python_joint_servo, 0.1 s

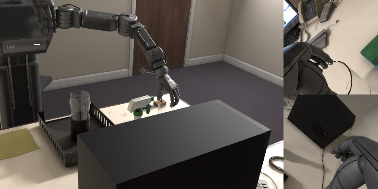R joints 136 11 -114 65 -72 74 -130, 600 -30 498, 0 0 -100, 100 0 0, 81, tips 13 -10 103, 18 89 104, 3 90 105, -11 90 102, -24 88 86. L joints 88 60 -102 71 73 -44 35, 630 454 140, 0 0 -100, -97 -23 0, 64, tips 13 1 105, 18 -75 105, 3 -76 105, -11 -72 102, -23 -71 92. Torso joints 680. Camera 1655 -349 773, -76 50 -42, 53 85 6
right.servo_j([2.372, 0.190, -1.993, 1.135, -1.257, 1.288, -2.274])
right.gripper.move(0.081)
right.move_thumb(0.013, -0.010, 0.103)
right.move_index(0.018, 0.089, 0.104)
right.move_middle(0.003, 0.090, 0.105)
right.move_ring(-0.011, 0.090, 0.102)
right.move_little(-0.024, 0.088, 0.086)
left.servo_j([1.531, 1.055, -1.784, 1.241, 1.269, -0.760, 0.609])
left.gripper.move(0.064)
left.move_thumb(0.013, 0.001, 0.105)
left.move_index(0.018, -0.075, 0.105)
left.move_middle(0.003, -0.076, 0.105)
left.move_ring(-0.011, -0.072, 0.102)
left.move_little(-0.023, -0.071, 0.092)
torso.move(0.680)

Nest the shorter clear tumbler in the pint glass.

right.servo_j([2.373, 0.189, -1.991, 1.128, -1.255, 1.292, -2.279])
left.servo_j([1.658, 1.092, -1.812, 1.430, 1.238, -0.873, 0.684])
left.gripper.move(0.049)
left.move_thumb(0.013, -0.016, 0.106)
left.move_index(0.017, -0.065, 0.106)
left.move_middle(0.003, -0.071, 0.104)
left.move_ring(-0.011, -0.068, 0.102)
torso.move(0.678)
